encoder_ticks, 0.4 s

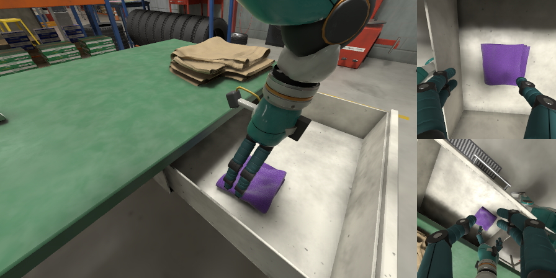R joints 45 80 -26 127 -92 94 55, 370 -300 970, 10 6 -99, -100 1 -10, 36, tips 0 -27 145, 12 26 147, -12 26 147. L joints 102 8 -106 78 -83 63 46, 384 -86 787, 1 9 -100, 75 -66 -6, 107, tips 0 63 145, 12 -62 147, -12 -62 147. Torso joints 479. Base. Head 0 43. Camera 191 0 1039, 73 0 -68, 0 -100 0
2565,2954,1751,3489,998,3118,2676,36,0,-27,145,12,26,147,-12,26,147,3211,2140,836,2931,1106,2760,2575,107,0,63,145,12,-62,147,-12,-62,147,479,0,0,2048,2048,2536

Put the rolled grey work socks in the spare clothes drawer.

2565,2954,1751,3489,997,3119,2677,36,0,-27,145,12,27,146,-12,27,147,3281,2215,895,3017,1150,2806,2545,110,0,64,145,12,-63,147,-12,-62,147,479,0,0,2048,2048,2536
